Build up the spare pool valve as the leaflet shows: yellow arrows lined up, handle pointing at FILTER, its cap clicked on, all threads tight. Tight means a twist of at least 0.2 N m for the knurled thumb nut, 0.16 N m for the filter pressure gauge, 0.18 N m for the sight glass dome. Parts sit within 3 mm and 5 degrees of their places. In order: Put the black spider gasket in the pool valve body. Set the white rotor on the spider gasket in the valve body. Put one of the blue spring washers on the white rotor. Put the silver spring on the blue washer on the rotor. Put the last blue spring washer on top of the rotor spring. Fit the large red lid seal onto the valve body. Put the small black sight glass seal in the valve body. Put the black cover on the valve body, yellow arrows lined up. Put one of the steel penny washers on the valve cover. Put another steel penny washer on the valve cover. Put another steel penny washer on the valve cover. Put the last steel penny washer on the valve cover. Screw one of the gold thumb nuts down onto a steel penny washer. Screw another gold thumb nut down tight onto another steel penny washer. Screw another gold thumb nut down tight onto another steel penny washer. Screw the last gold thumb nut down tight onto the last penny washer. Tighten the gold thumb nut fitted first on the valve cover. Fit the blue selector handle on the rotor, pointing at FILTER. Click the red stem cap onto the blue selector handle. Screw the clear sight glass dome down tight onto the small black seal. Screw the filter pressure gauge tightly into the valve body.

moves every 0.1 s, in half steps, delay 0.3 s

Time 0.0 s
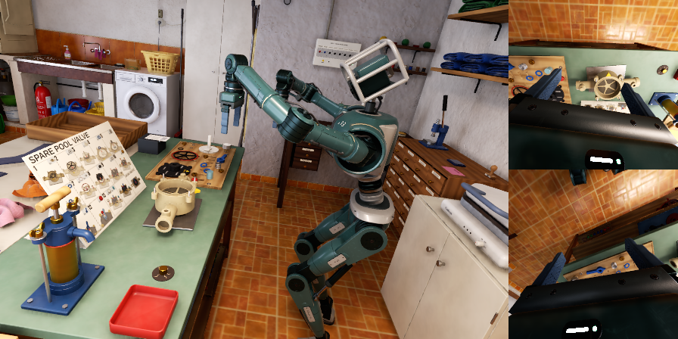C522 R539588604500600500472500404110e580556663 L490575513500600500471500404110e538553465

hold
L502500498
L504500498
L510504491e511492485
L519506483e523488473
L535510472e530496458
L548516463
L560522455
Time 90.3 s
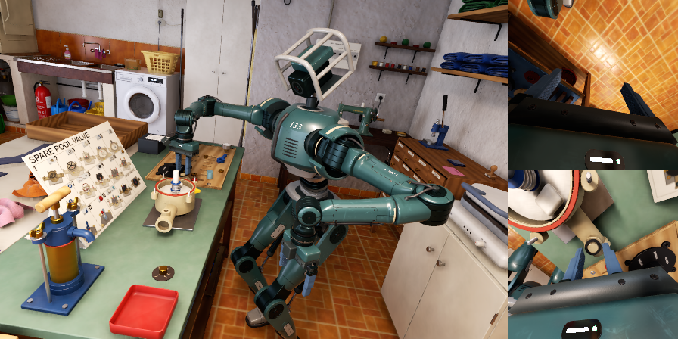C522 R445628530500600500410500543034e456577604 L547650418500600501543501410110e621580415

hold
hold
hold
hold
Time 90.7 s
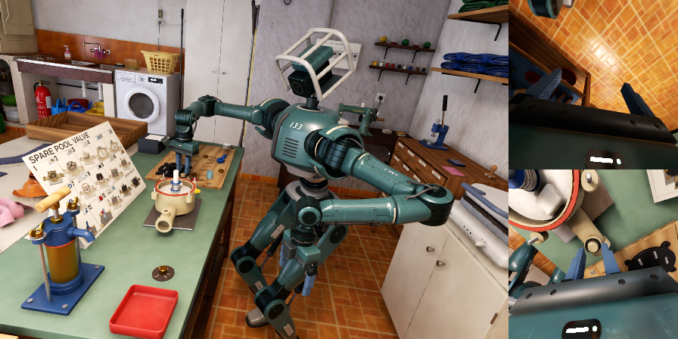C522 R445628530500600500410500543025e456577604 L547650418500600501543500410110e621580415

hold
R500504500
R500508500500500500497
R500514500e498496500
R500516500e500498500
R500514500
R502512500
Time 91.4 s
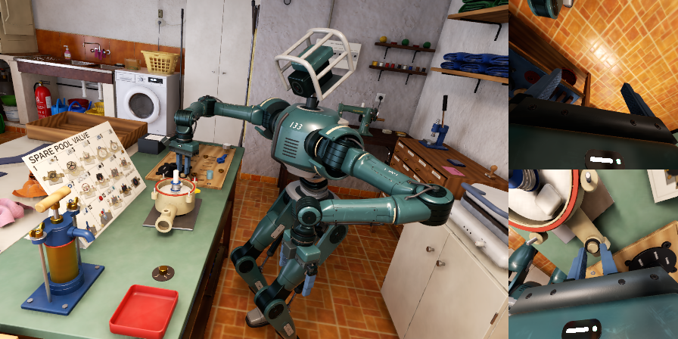C522 R445629530500600500410500543023e456578604 L547650418500600501543501410110e621580415

hold
R500500500
R500494500500500500509
R500492500
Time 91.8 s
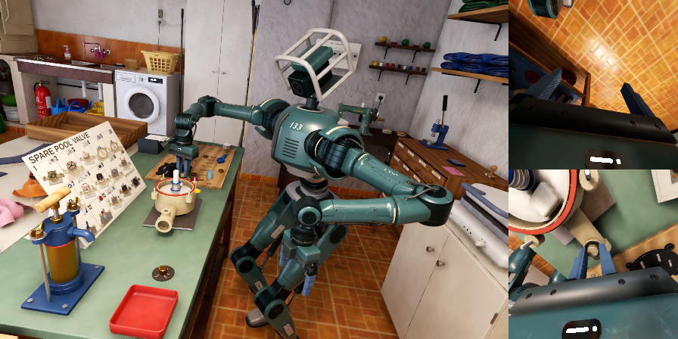C522 R445632530500600500410500543022e456578604 L547650418500600500543500410110e621581415

R500494500500500500512
hold
hold
hold
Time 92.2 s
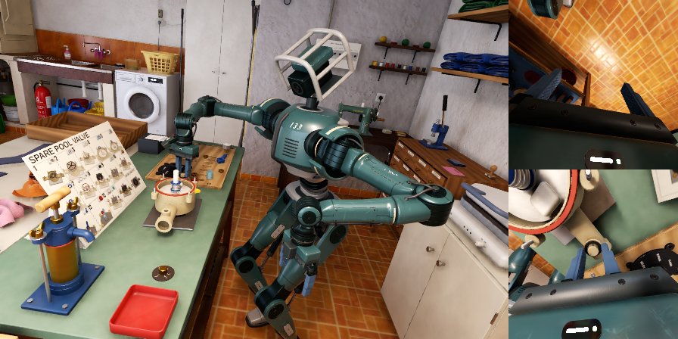C522 R445631530500600500410500543031e456577604 L547650418500600500543500410110e621581415

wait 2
R500500500500500500504
hold
R500496500
R500490500
R500482500
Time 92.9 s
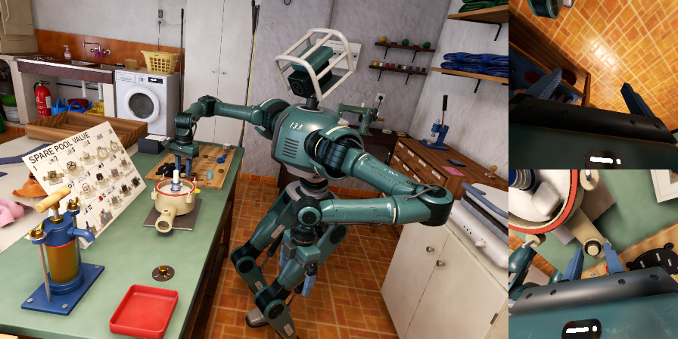C522 R445631530500600500410500543040e456577604 L547650418500600501543500410110e621581415

R500476502
R495480510500504500500
R489490525500512500503
R480500547500524500507
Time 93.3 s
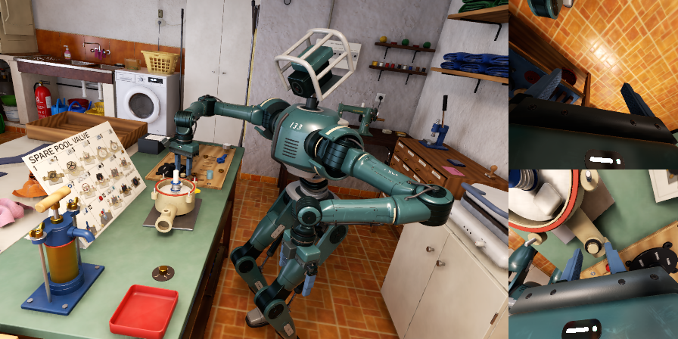C522 R445629530500600500410500543041e456577604 L547650418500600501543500410110e621581415

R470504574500536500500
R461510594500546500506
R455518606500552500500
R455524608500554500506
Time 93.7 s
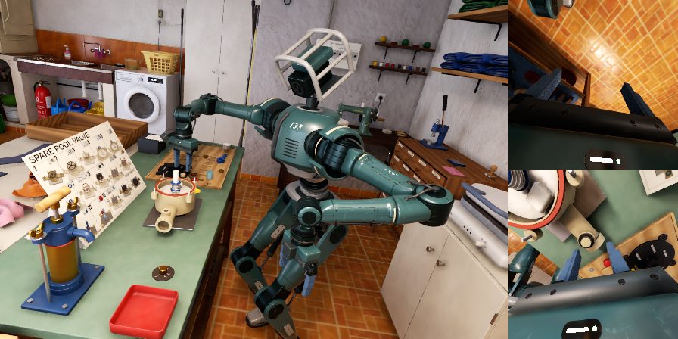C522 R443627535500600500414500551048e457576609 L547650418500600501543501410110e621581415

R454528611502556500500
R455530608502554500505
R457532602500550500500
R464530588500542500500
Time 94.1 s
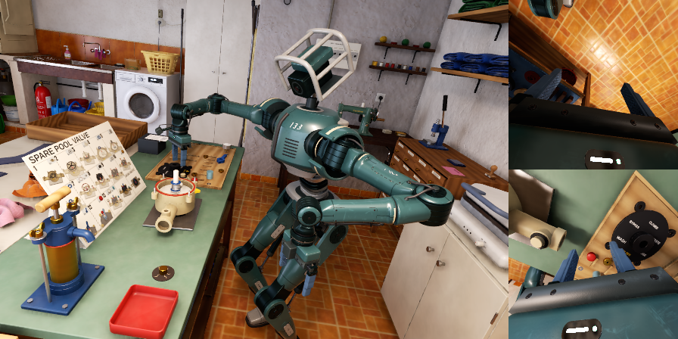C522 R434630557500600499438501578060e465578626 L547650418500600501543501410110e621581415

R475526561500530500500e521498525
R486520535502518502500
R493512514502508502500
R498506504500502500503
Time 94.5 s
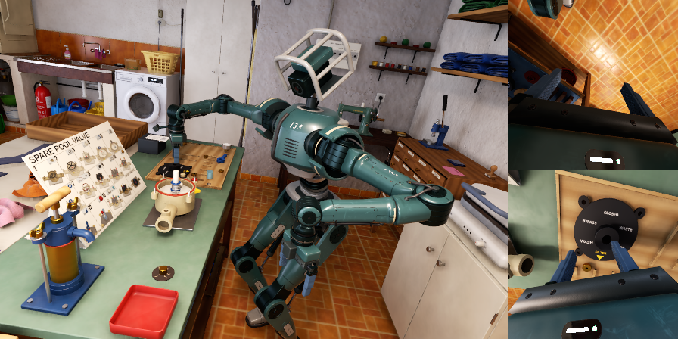C522 R426636578500600499470501595065e473579637 L547650418500600501543501410110e621581415

hold
hold
hold
hold
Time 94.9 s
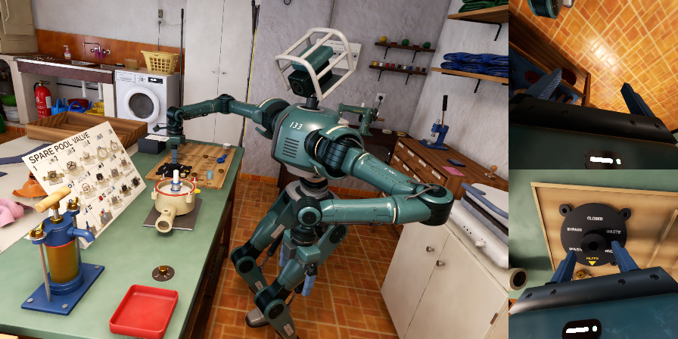C522 R424639583500600499478501598068e475579638 L547650418500600501543501410110e621580415

hold
R500506500
R500514500
R502526502502500500500
R502534502
R500534500
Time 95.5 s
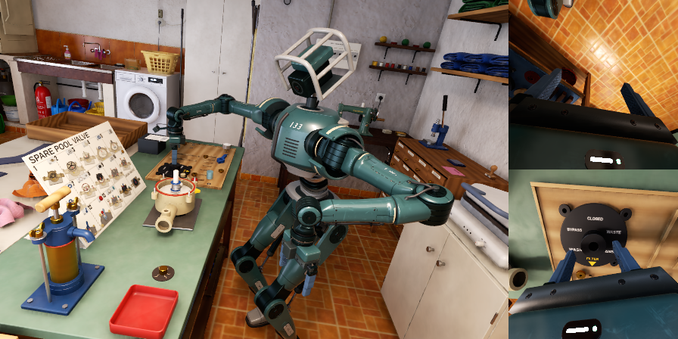C522 R424640583500600499478501598068e475579638 L547650418500600501543501410110e621580415

R500532500
R500522500
R500512500
R500504500
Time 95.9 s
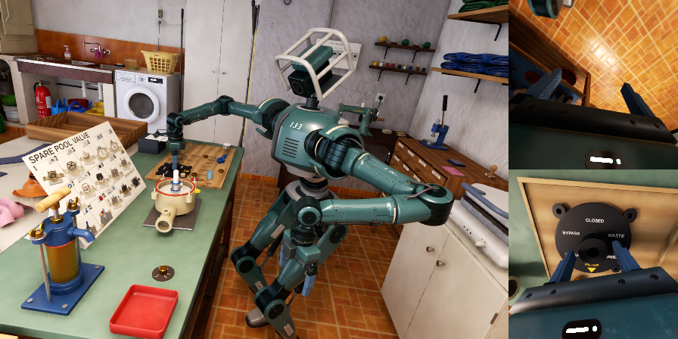C522 R424647583500600500478500598068e474581638 L547650418500600501543500410110e621580415

hold
R500500500500500500471
R500500500
hold
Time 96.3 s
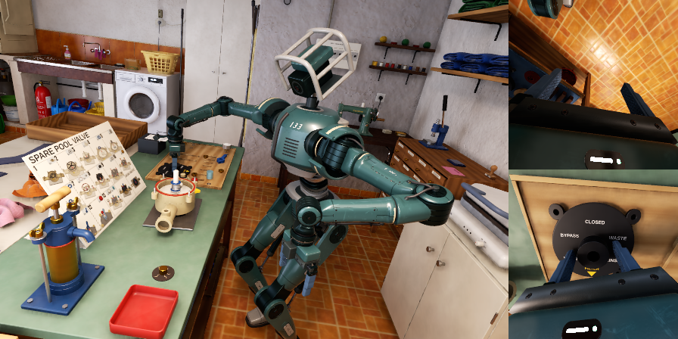C522 R424649583500600500478500598068e474581637 L547650418500600501543501410110e621580415

hold
hold
hold
hold
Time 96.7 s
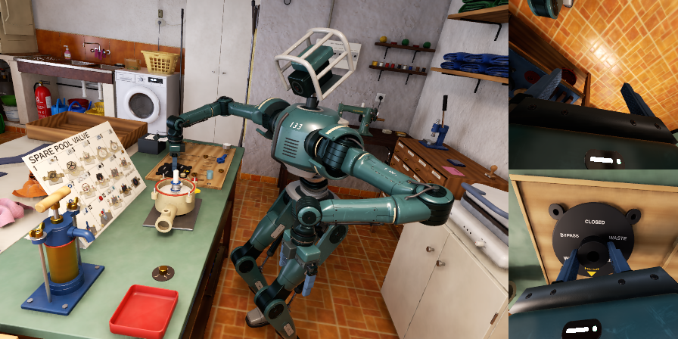C522 R424649583500600500478500598050e474581638 L547650418500600501543501410110e621580415

hold
R500496500
R500492500
R500476500
R500460500
R500442496
R501428488
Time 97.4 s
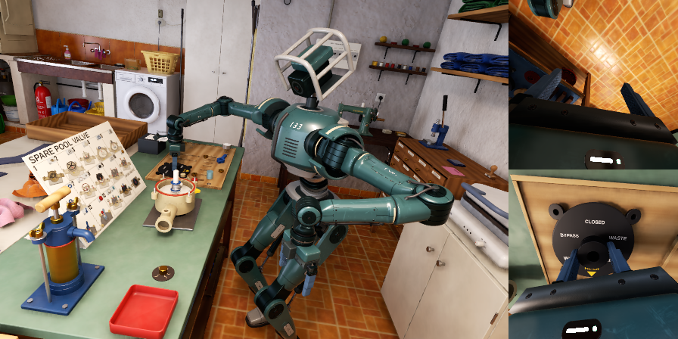C522 R424648583500600500478500598050e474581638 L547650418500600501543500410110e621580415

R508422470
R513420447
R518422423500498500500e466476460 Le500502500
R523422407500496500500e459472446
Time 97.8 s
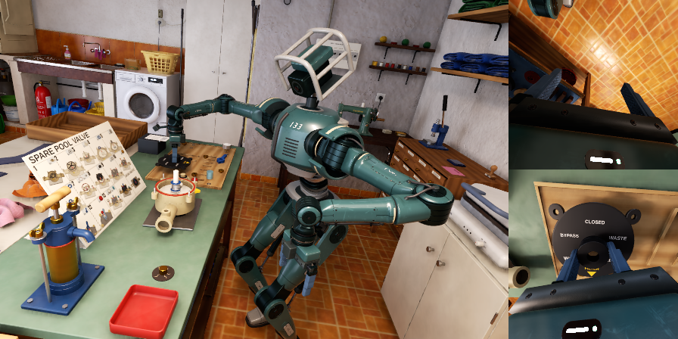C522 R425636581500600500478500598050e475579638 L547650418500600500543500410110e621580415

R527424396e454472432
R529428394500498500500e456474426
R529436392500498500500e458472416
R529450392500496500500e464474414
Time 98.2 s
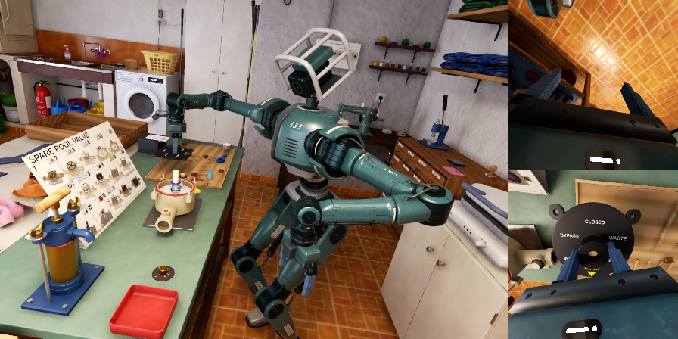C522 R429619565500600500476500597050e468574630 L547650418500600500543500410110e621581415

R527470394e469478411
R527484394500498498500
R529494394498496498500
R529500394
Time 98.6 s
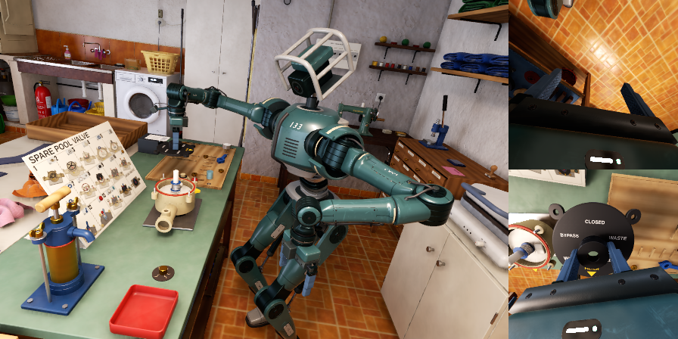C522 R435607542500600501474499597050e459569613 L547650418500600500543500410110e621581415

R529502392
R527500394500498500500
R525500403500496500500
R522500415
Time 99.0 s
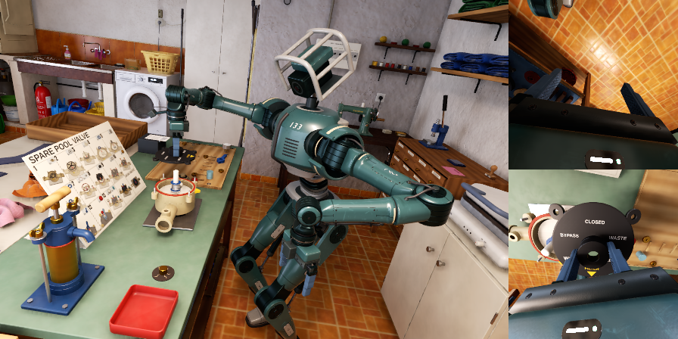C522 R440606519501600500473500596050e454567594 L547650418500600500543500410110e621581415

R517500437
R510500461
R503500482
hold
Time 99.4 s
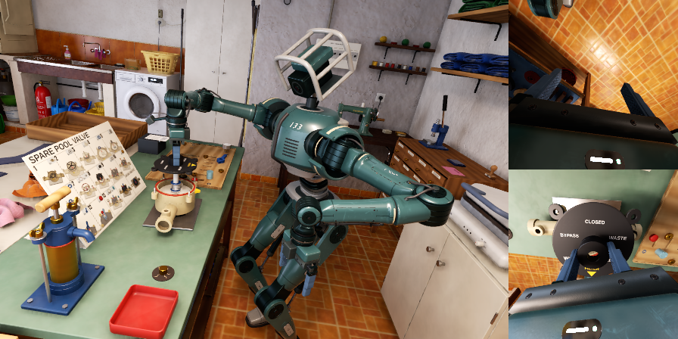C522 R445607500501600500471500596050e455565574 L547650418500600500543500410110e621581415

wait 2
R502498500500498500500
R502500500
R502502500500498502500
R502504500
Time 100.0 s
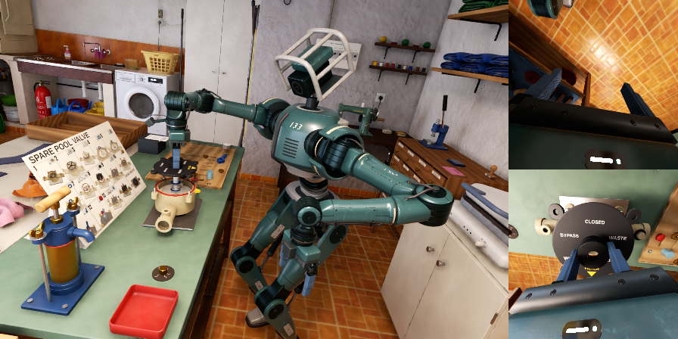C522 R446607496501600500471500596050e456565569 L547650418500600501543500410110e621581415

R500504500
R500508500
R500516502
R502524502
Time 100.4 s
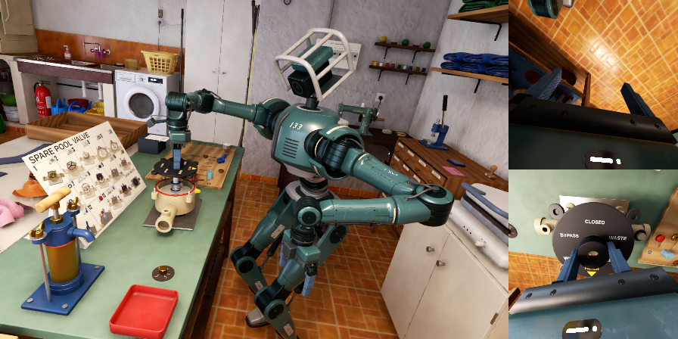C522 R446607496500600500470500595050e456566569 L547650418500600501543500410110e621581415

R500534500
R500538500498500500500
R500540500
R500540502
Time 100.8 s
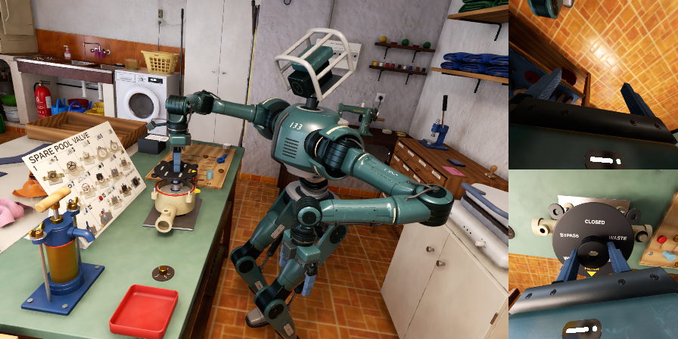C522 R446612496500600500470500595050e455568570 L547650418500600501543500410110e621581415

R500536500
R500530500
R502520500
R502508500
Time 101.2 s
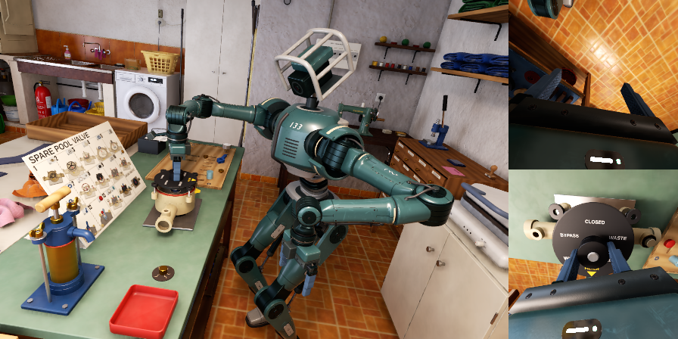C522 R446620496500600500470500595050e454572571 L547650418500600501543501410110e621581415

R500502500
R500500500
hold
hold
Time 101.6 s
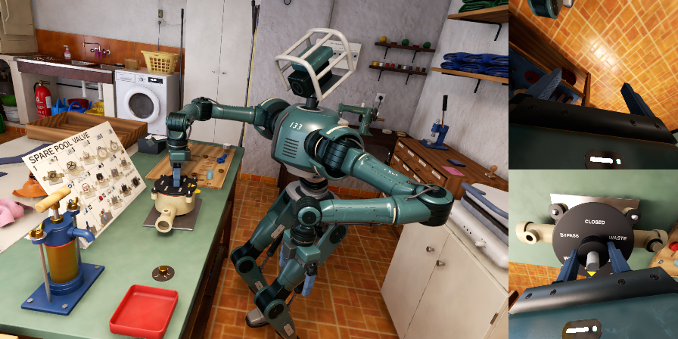C522 R446624496500600499470500595050e454574571 L547650418500600501543500410110e621581415

R500500500500500500511
hold
hold
hold
R500498500
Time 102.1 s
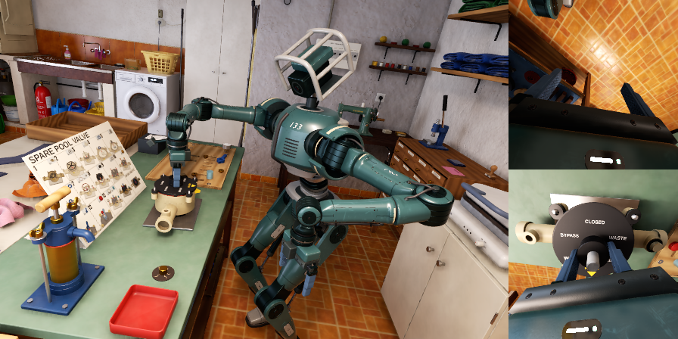C522 R446624496500600500470500595056e454574571 L547650418500600501543500410110e621581415

R500494500
R500482500
R500464500
R500448500
R500440500
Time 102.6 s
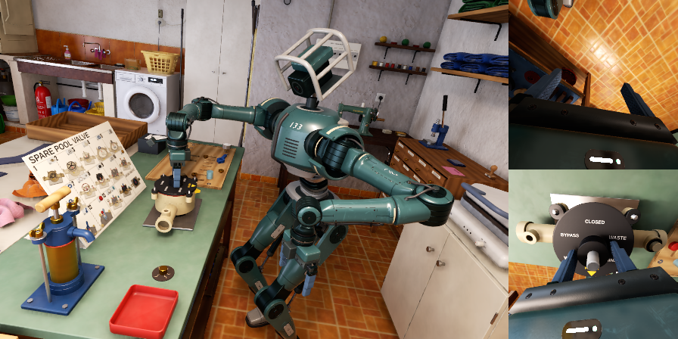C522 R446624496500600500470500595061e454574571 L547650418500600501543500410110e621581415

R500446500
R500460500
R498476506500502500500
R497490518500504500500
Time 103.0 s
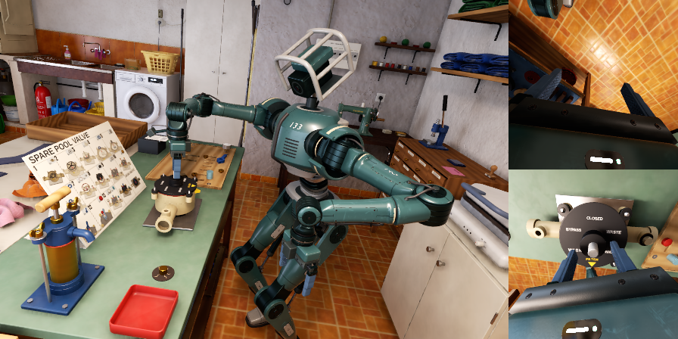C522 R446614496500600500470500595061e455569570 L547650418500600501543500410110e621581415

R494496542500512500497
R494500570500520500500
R491500595500526500500
R490500609500528498500e499498604
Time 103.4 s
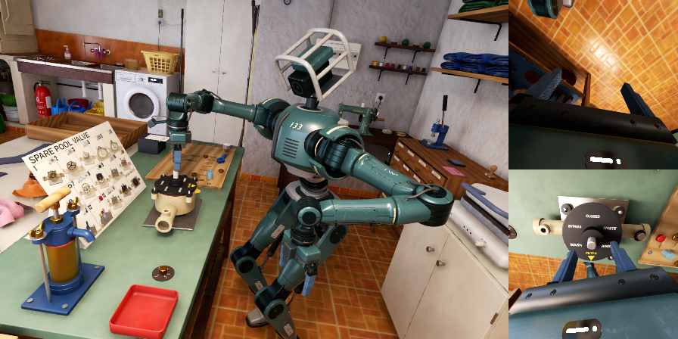C522 R446608498500600499471500596061e455566572 L547650418500600501543501410110e621581415

R488500615502532498496
R488500617502532498500
R490500615502532500500
R488500615500532500500
